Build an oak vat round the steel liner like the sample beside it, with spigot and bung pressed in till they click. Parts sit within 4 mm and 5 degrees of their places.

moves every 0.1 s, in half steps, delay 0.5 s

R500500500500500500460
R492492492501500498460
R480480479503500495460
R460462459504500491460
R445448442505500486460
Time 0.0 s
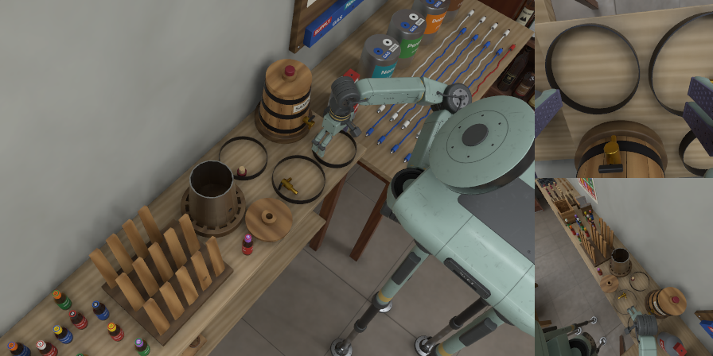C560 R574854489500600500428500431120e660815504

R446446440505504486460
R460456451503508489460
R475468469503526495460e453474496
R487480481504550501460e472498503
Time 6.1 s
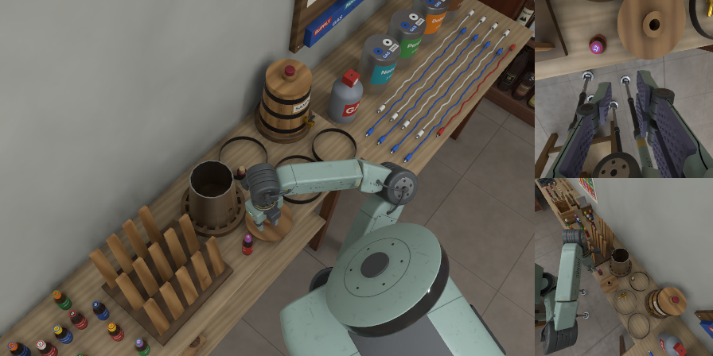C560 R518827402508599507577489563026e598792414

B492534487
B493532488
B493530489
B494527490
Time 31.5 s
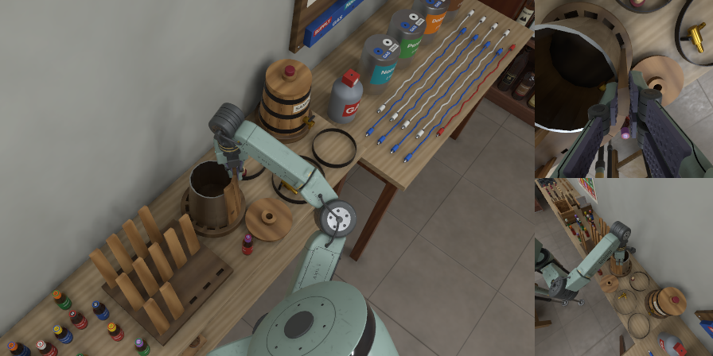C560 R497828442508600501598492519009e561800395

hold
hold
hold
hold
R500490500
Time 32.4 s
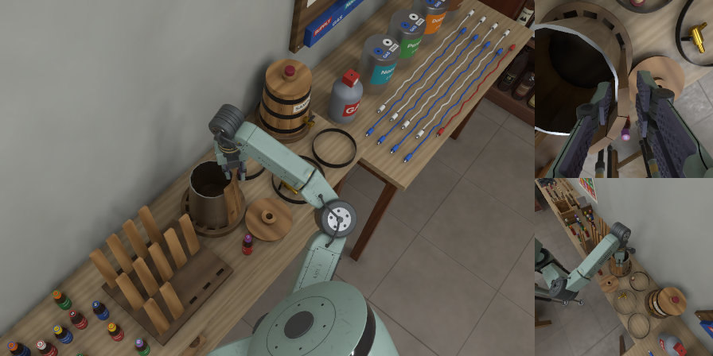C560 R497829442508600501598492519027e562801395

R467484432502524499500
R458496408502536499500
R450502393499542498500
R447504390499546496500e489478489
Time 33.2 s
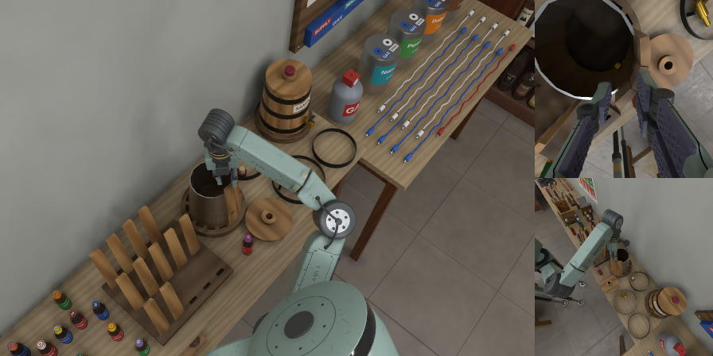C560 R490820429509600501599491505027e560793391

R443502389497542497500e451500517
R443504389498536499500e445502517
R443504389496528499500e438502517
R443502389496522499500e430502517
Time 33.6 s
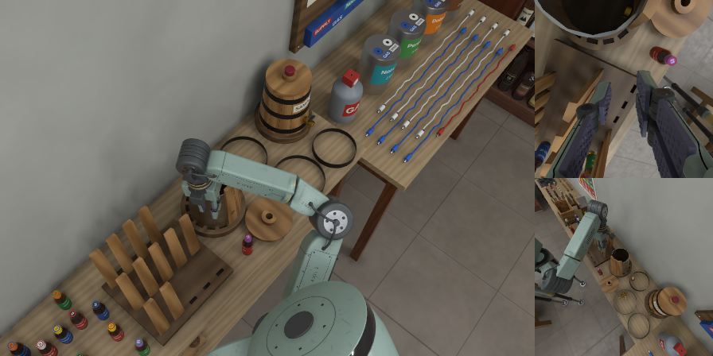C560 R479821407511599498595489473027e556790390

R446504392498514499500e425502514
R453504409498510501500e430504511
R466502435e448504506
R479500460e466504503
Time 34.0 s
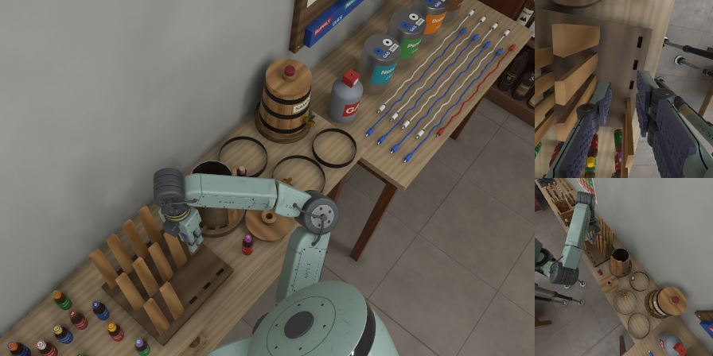C560 R467822381512599493581486444027e543790394

R491500482
hold
hold
hold
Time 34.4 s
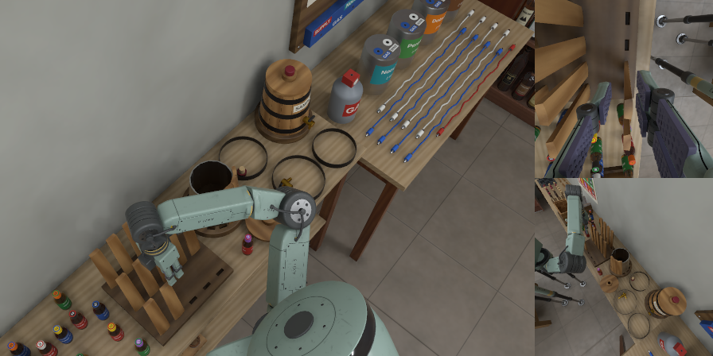C560 R456822361512599491575485436027e529789396

R502518499500500500494
R503534497
R505542497
R505538495
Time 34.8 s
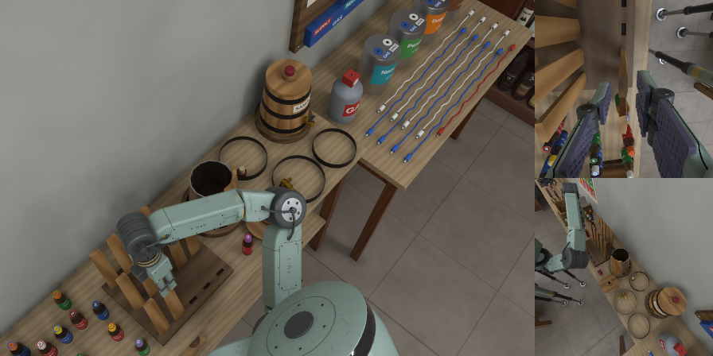C560 R455822357512599490575485436027e527790396

R503524497
R502508499501500502500
hold
R500500500500500500479
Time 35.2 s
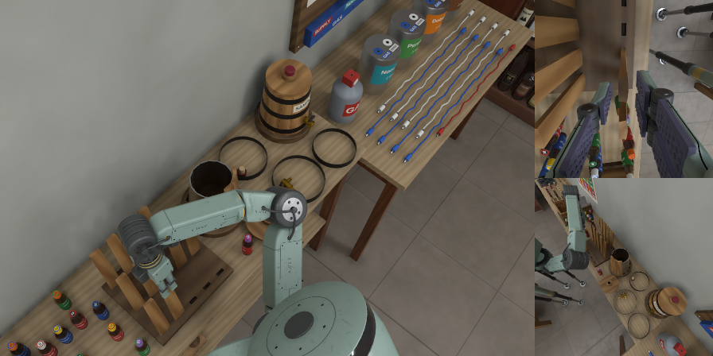C560 R455826357512599490575485436023e528791397

hold
hold
hold
hold
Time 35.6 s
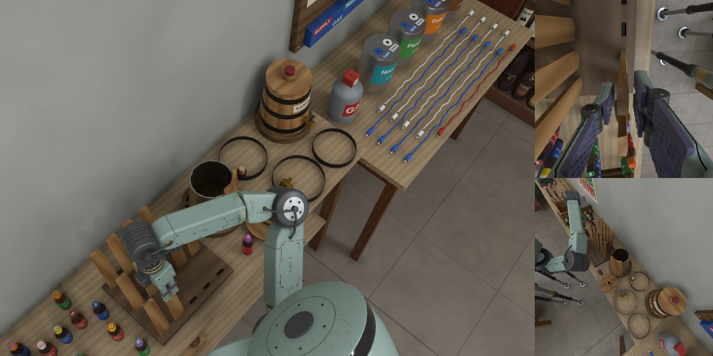C560 R456831357511599491575485436021e529792398

hold
hold
hold
R500498500
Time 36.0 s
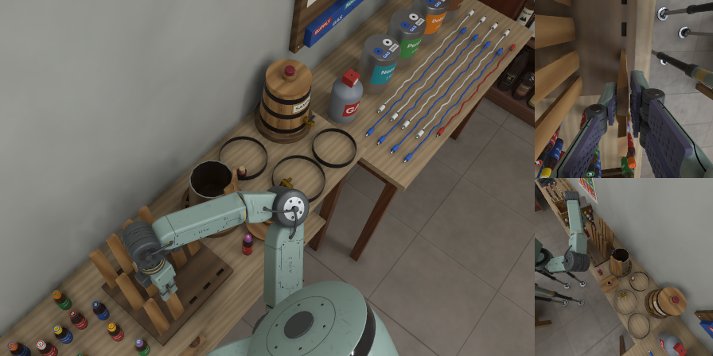C560 R456831357511599491575485436010e529792398

R500490500
R501480498501500502500
R503476497
R503478497e499496498
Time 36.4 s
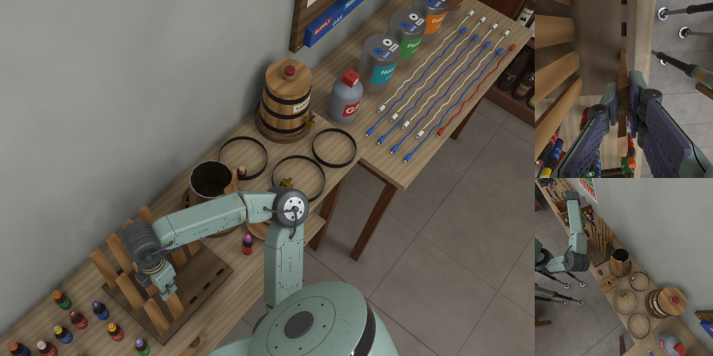C560 R456831357511599491575485436010e529792398

R502486499e496500501
hold
hold
hold
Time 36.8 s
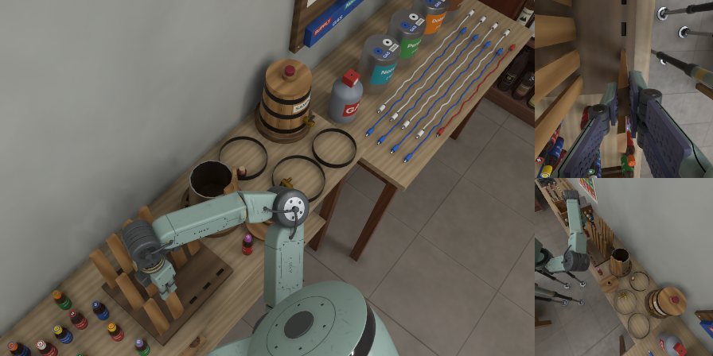C560 R456828356511599491576486436009e529791397

R510492516501490502500
R524486535502478501500
R546486562502466499500
R563490587502460499500e552546523
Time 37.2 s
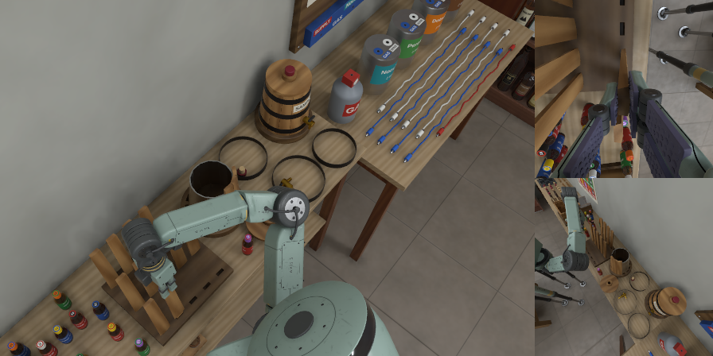C560 R456826356511599491576486436009e529791397

R573494600500456500500e583524502
R576496606502452499500e605494474
R576496606504452499500e604478457
R574496604502452499500e592482456
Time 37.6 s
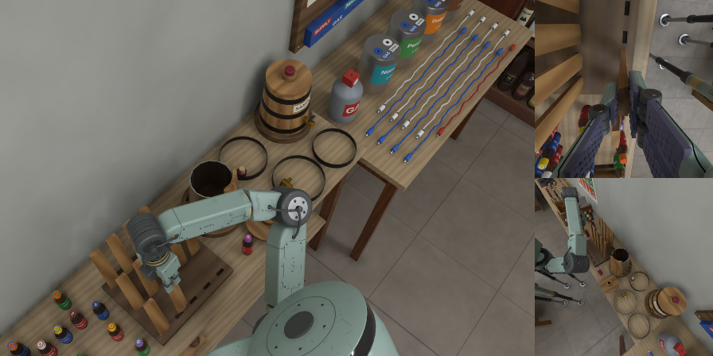C560 R460824361511599493582487444009e531793398

R573498611502452499500e580486458
R573498611502450499500e569492463
R571496609502452499500e554498469
R569496610502452499500e541502476
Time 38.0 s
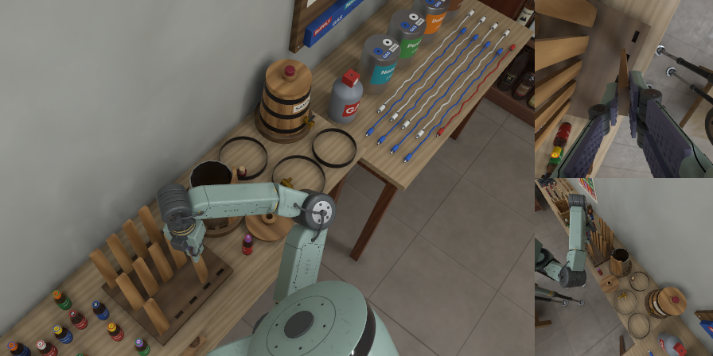C560 R474823381512599496595488473009e547798399

R567498617502452499500e531506483
R563498618500454500500e519508493
R553498618500456500500e503510505
R541500620500460500500e488512518
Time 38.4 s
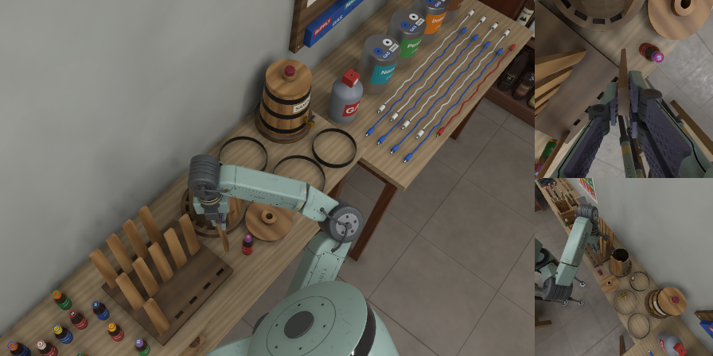C560 R491822406512599501599488511009e566796389

R508504614502466501500
R479506605501472504500
R463508576501482504500
R464506549
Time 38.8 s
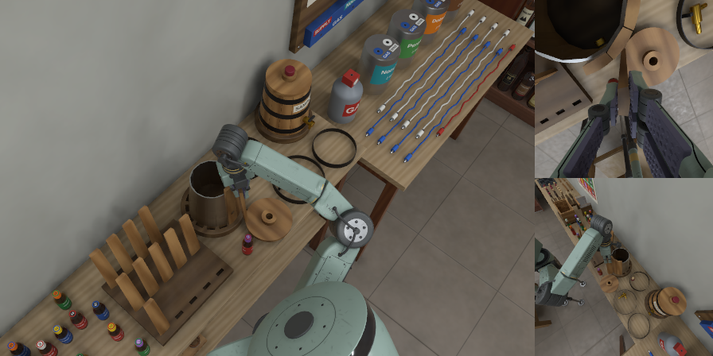C560 R504822430510599504590489542009e570798388

R474502526502498501500
hold
hold
hold
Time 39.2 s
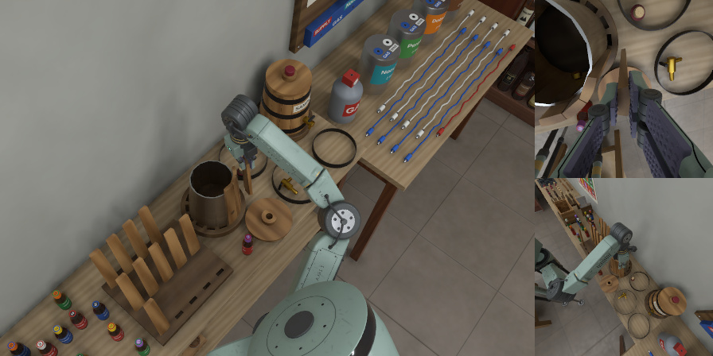C560 R503823450507600504580492559009e561800395

R489500491
R478502481
R473502476
R474502480
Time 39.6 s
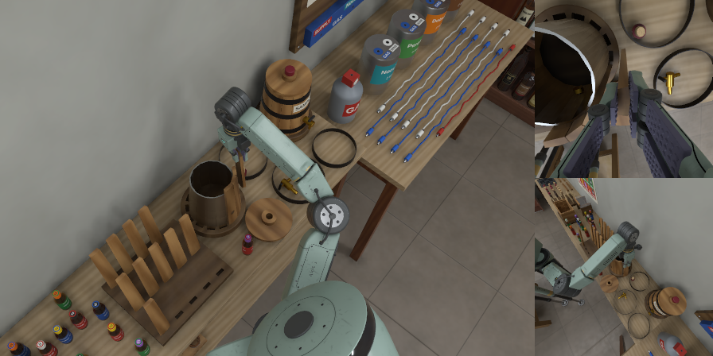C560 R499823454507600505580492560009e557801397

R484508488
R493512496
R500516500
R500516500
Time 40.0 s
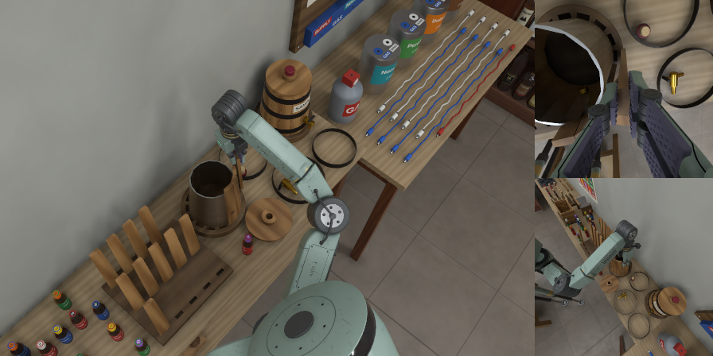C560 R496824451507600505580492560009e557800397

R500518500
R498516501
hold
R500504500
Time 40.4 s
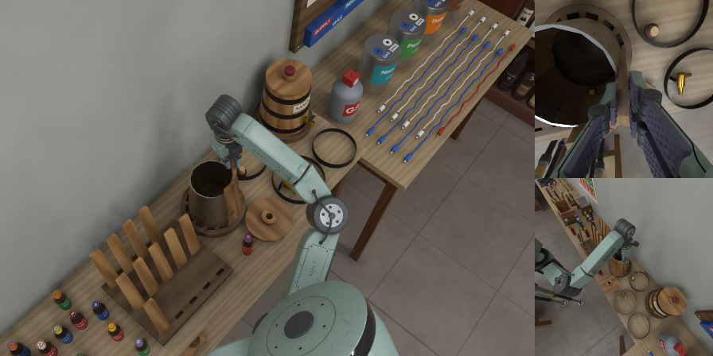C560 R494825449507600505580492560009e557801397

hold
hold
R500502500500498500517
hold
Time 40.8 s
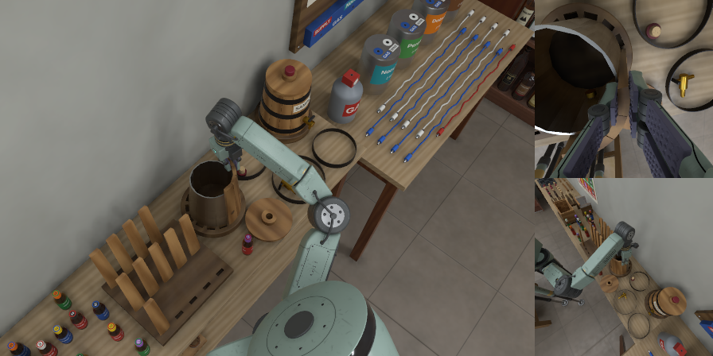C560 R494829449507600505580492560009e558802398

hold
hold
hold
hold
R498488501
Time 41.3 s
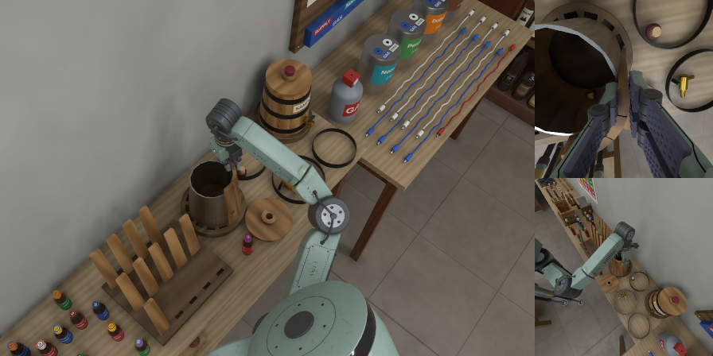C560 R494829449507600505579491560012e558802398

R498468499
R494456493
R492454486
R480466466500508500500
R468482434500520500500
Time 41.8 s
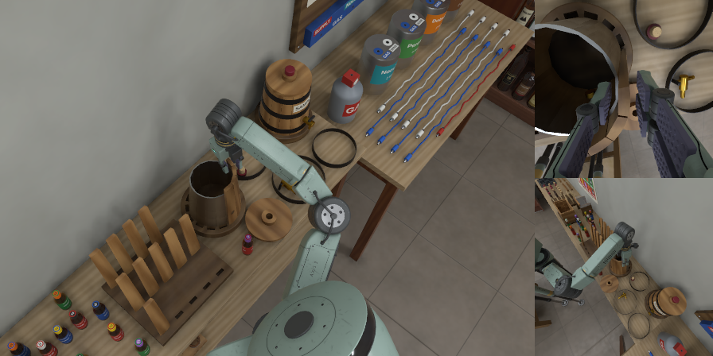C560 R494829449507600505579492560027e558803398

R456498406500532500500
R447506390500546500500
R444508385498556501500
R443508381498564499500e486476487
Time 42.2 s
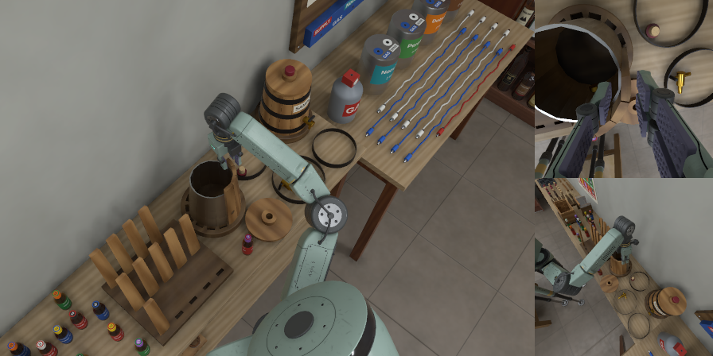C560 R493821448507600505579492560027e555799397

R445508382498566499500e475490500
R444506378497568497500e465498509
R442504379495568497500e458500513
R442502379495568497500e450500516
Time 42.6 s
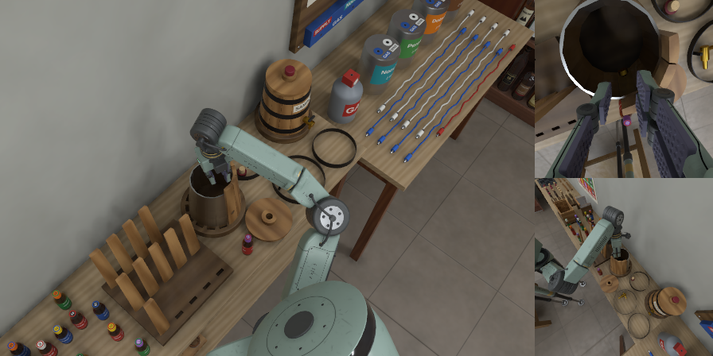C560 R485820431507600504590491542027e555794393

R442502379495564497500e445502517
R445502382497556497500e438502515
R445502380497548497500e431502513
R444502378497538497500e422502511
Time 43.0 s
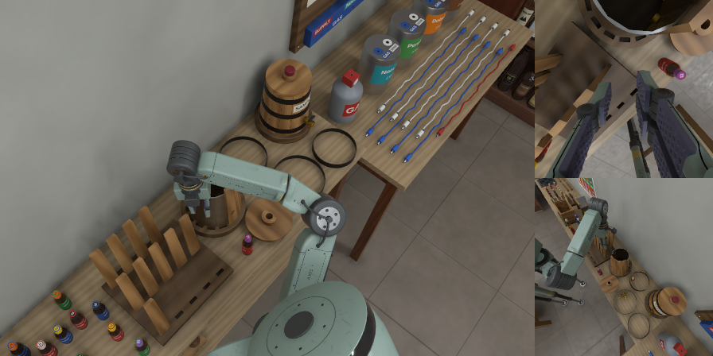C560 R473821407510599500599490498027e551790392

R445502382498526499500e415502507
R446502384498518499500e409502502
R451502397498510499500e414504496
R466502426e436504494
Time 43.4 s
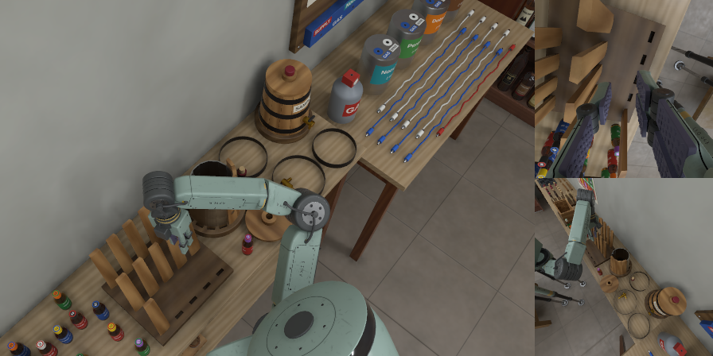C560 R462822382511599494589487455026e540790395

R480502456e460504496
R491500484e485502500
R497500497e497502503
hold
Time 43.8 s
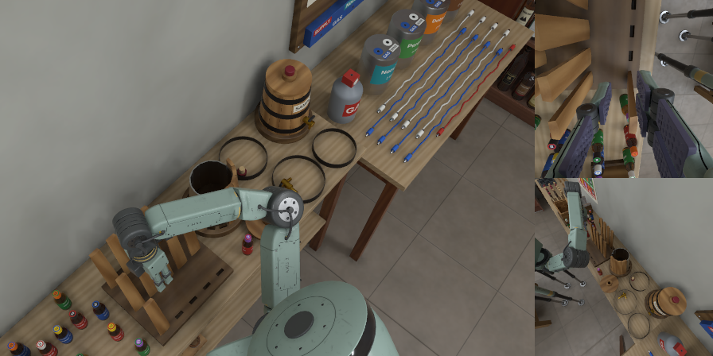C560 R451822357512599491577485438027e523790396

hold
R501518498500500500494
R505534497
R505542497501500502500
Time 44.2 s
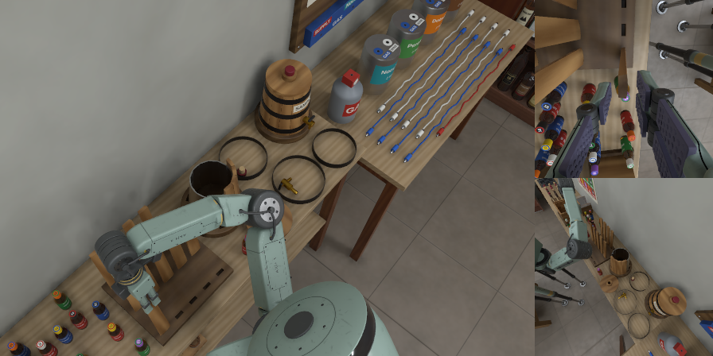C560 R446822347512599491576485436027e513790395

R505538497
R503524497
hold
hold
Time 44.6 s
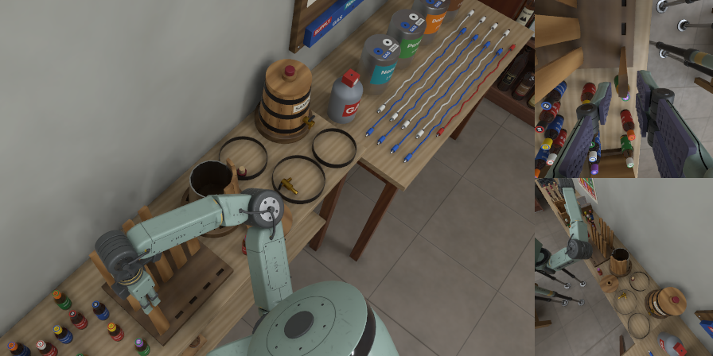C560 R446823347512599490576485437025e513790395

R500500500500500500479
hold
hold
hold
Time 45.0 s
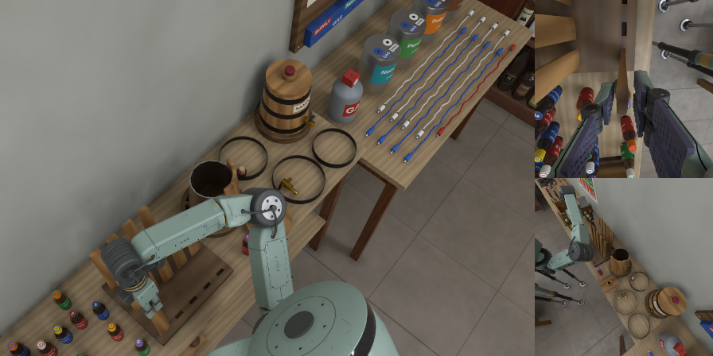C560 R447831346511599490576485436020e515792397

hold
hold
hold
hold
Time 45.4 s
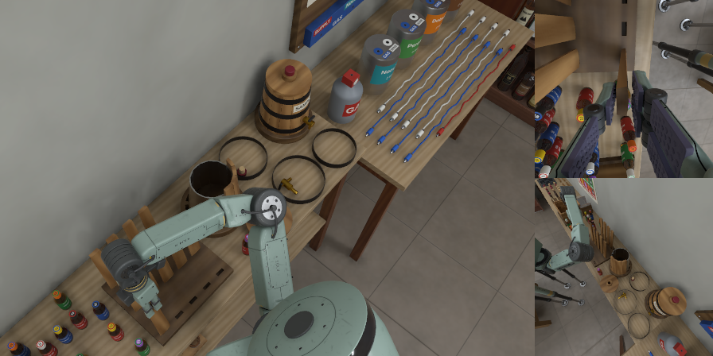C560 R447831346511599490576485436013e515792397

R500498500
R502490499
R502480499
R502476499502500501500e498494494
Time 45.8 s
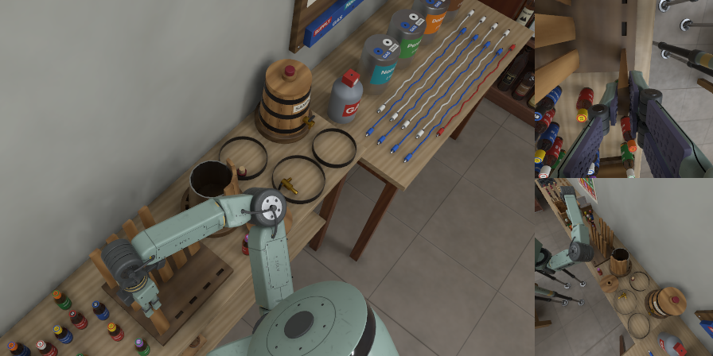C560 R447831346511599490576485436010e515792397

R501478498
R501486498
hold
hold
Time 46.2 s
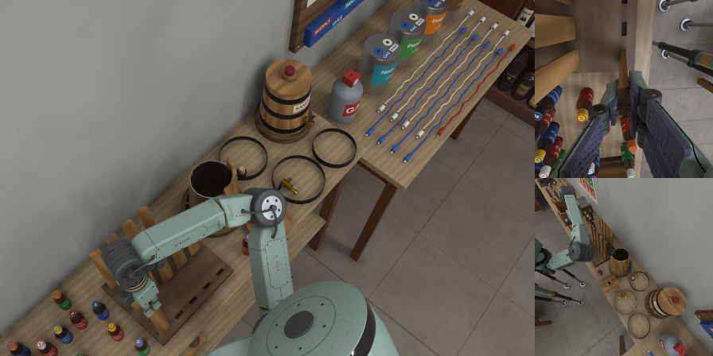C560 R447830346511599490576485436009e515792397

hold
R510492516500490500500
R526486536500478500500
R548486564500466500500
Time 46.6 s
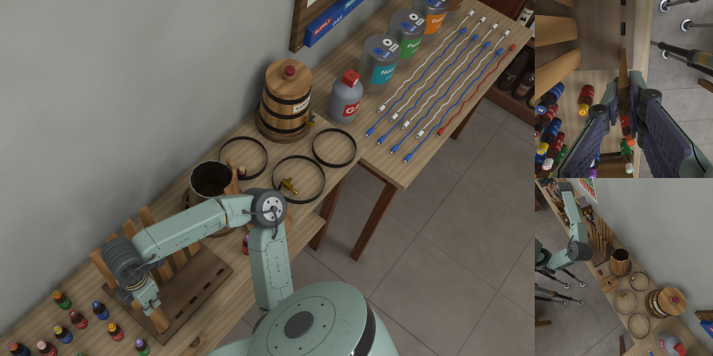C560 R447826345510599491576487436009e515791396

R564490584502458499500
R574492598502454499500e583532523
R578492603504454499500e611500497
R580492605504454499500e626478474
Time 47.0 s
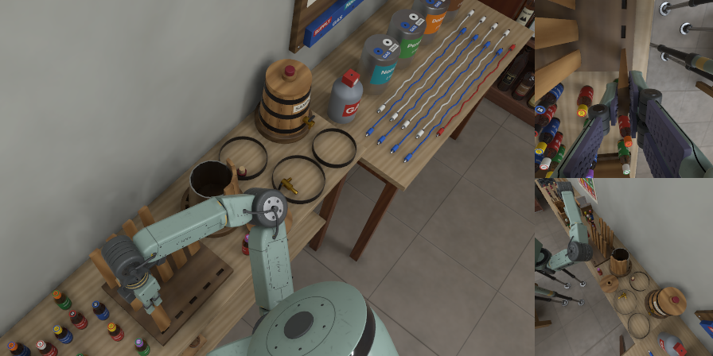C560 R449825347510599492579487440009e516791396

R580494605504452499500e623474463
R578494605502450499500e611480458
R576494606501450498500e596484455
R575494608501450498500e582490457
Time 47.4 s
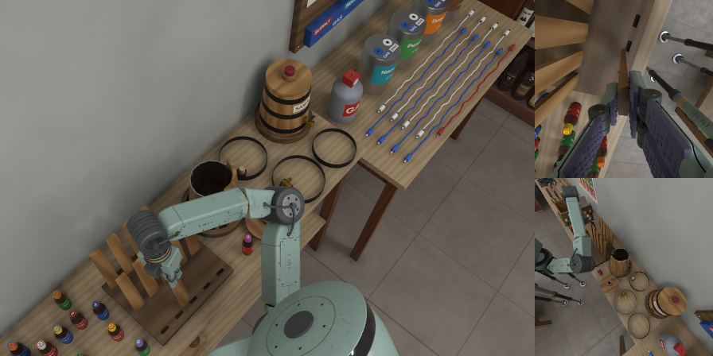C560 R462823365512599496593488465009e527799402

R575494608501450498500e568492461
R570494607501450498500e556498468
R567492610501450498500e541502476
R564494613499448498500e529506486
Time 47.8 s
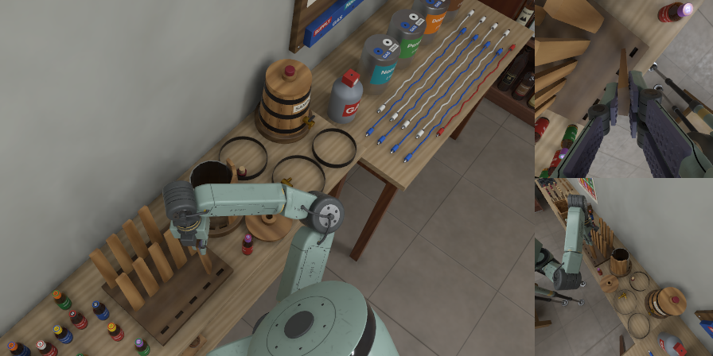C560 R478822386512599501599488498009e551795396

R558496615499448498500e515508496
R549498621499448498500e502512508
R535498623501450498500e485516521
R515502624500450500500e468520534
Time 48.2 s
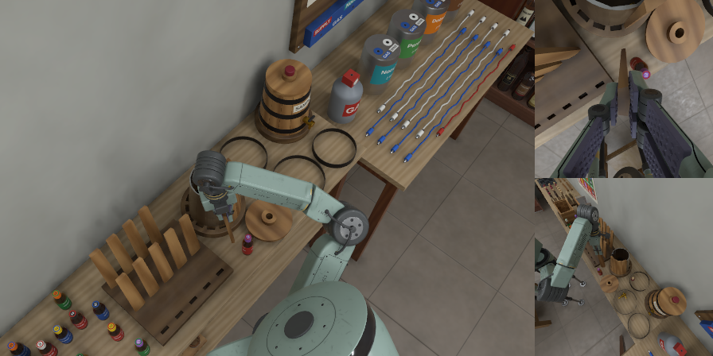C560 R493821408512599505593487533009e566794388

R492506616500454500500e451522542
R461512600499460502500
R433516580499468504500
R428516557499478504500
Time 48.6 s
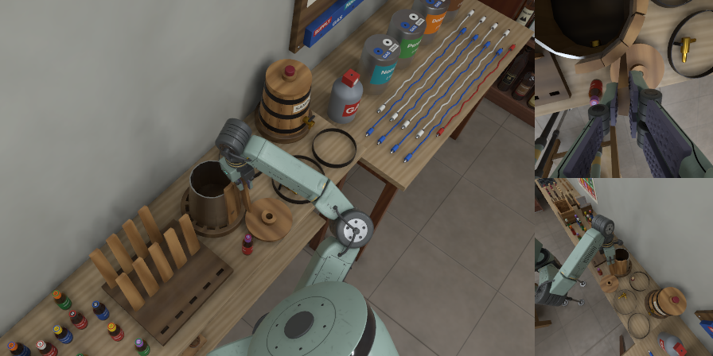C560 R504820432511599507575487565009e570796387

R443512534501488504500
R468504513
hold
R496500501
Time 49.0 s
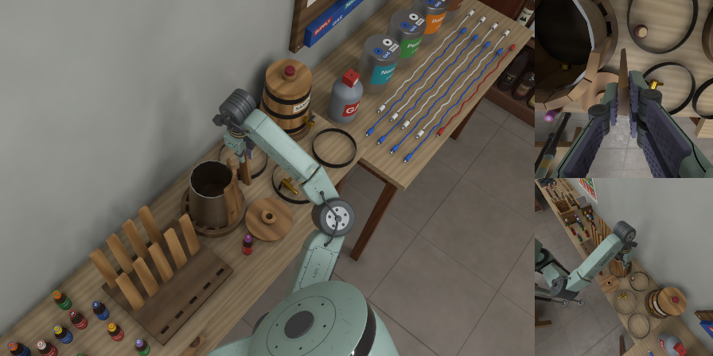C560 R501821454507599507552490585009e560800396

hold
hold
hold
R494500487
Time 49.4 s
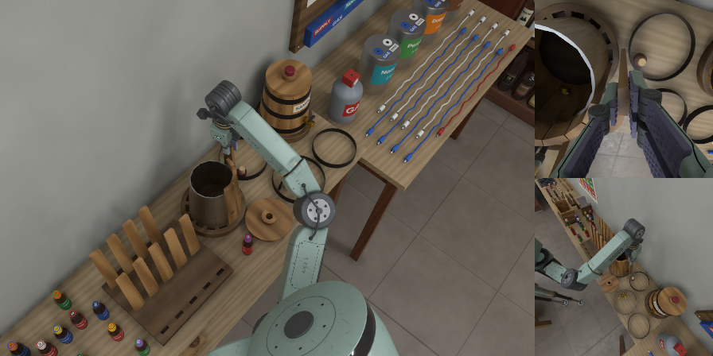C560 R492823460504600508546491589009e549802401

R489502474
R487502468498500501500
R488502470
R491508482
R496512493
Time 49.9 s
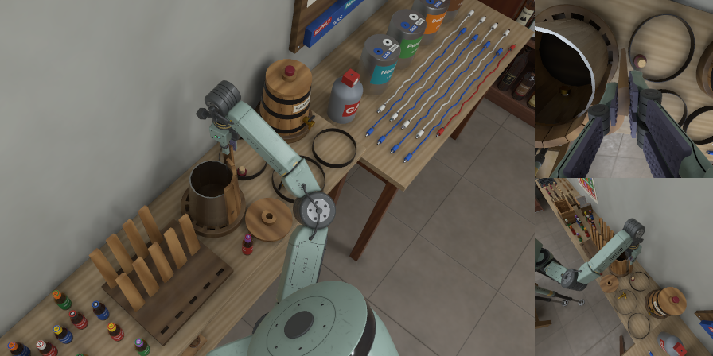C560 R491823460504600508546491588009e548802401

R500516500
R500518500
R498518501
R498514501
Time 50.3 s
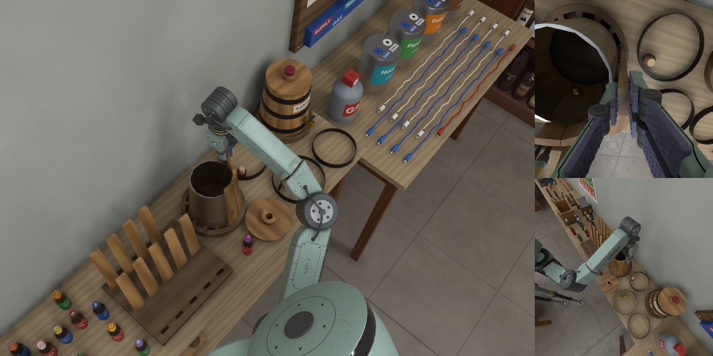C560 R489824454504600507546492589009e551802400

R500508500
R500504500
hold
hold
